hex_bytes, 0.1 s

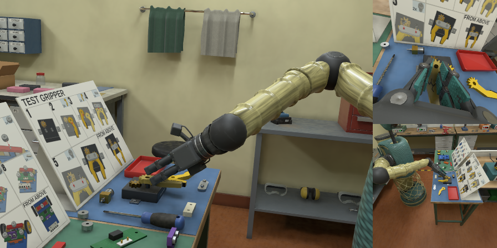R -56 350 971, -72 59 36, 46 0 89, 18. Base. Camera 428, 1 22 98, 100 -6 0

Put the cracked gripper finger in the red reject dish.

8768A987070F8048B3EF0800800800
